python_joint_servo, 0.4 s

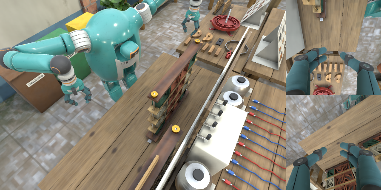R joints 142 115 -118 123 -71 99 137, 291 -418 404, 0 0 -100, 27 96 0, 33, tips 0 -26 145, 12 25 146, -12 25 146. L joints 101 116 -79 123 -67 95 -138, 288 422 403, 0 0 -100, -98 -21 0, 34, tips 0 26 145, 12 -25 147, -12 -25 146. Torso joints 485. Base. Camera 839 -498 1049, -46 40 -80, 68 73 -3
right.servo_j([2.472, 2.015, -2.057, 2.138, -1.241, 1.720, 2.396])
right.gripper.move(0.033)
right.move_thumb(0.000, -0.026, 0.145)
right.move_index(0.012, 0.025, 0.146)
right.move_middle(-0.012, 0.025, 0.146)
left.servo_j([1.770, 2.026, -1.381, 2.146, -1.169, 1.654, -2.411])
left.gripper.move(0.034)
left.move_thumb(0.000, 0.026, 0.145)
left.move_index(0.012, -0.025, 0.147)
left.move_middle(-0.012, -0.025, 0.146)
torso.move(0.485)
base.move(0.000, 0.000, 0.000)

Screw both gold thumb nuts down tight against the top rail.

finish()
